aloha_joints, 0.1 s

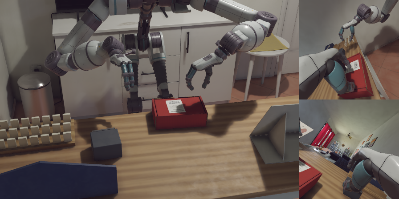R joints 45 46 -21 137 3 -62 47, 693 -208 972, 64 6 -76, 76 6 65, 50, tips 22 23 153, 30 93 155, 6 93 155. L joints 97 54 -66 107 103 -57 -37, 695 120 939, 7 -17 -98, -18 97 -18, 52, tips 19 -22 152, 32 -95 156, 5 -94 155. Torso joints 392. Base. Camera 2258 -397 1902, -83 15 -54, 18 98 0
[1.687, 0.948, -1.148, 1.867, 1.796, -0.993, -0.642, 0.44, 0.019, -0.022, 0.152, 0.032, -0.095, 0.156, 0.005, -0.094, 0.155, 0.785, 0.794, -0.363, 2.390, 0.050, -1.082, 0.824, 0.42, 0.022, 0.023, 0.153, 0.030, 0.093, 0.155, 0.006, 0.093, 0.155, 0.392, 0.000, 0.000, 0.000]

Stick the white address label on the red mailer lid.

[1.642, 1.078, -1.097, 1.898, 1.850, -0.909, -0.638, 0.43, 0.019, -0.022, 0.152, 0.031, -0.094, 0.155, 0.005, -0.093, 0.155, 0.787, 0.793, -0.364, 2.390, 0.047, -1.085, 0.823, 0.42, 0.022, 0.023, 0.153, 0.030, 0.093, 0.155, 0.006, 0.093, 0.155, 0.391, 0.000, 0.000, 0.000]
